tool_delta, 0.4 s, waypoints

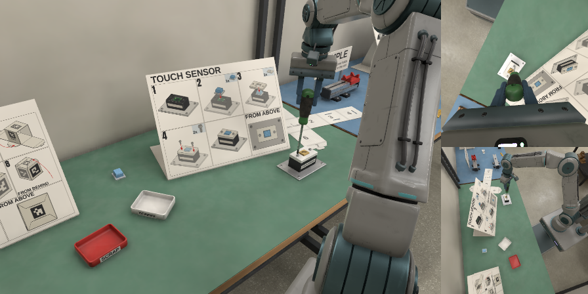R 239 404 865, 0 100 1, -98 0 21, 31. Base. Camera 636, 1 54 84, 100 -2 0

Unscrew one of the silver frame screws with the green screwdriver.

R500499498501500596495 B500500500
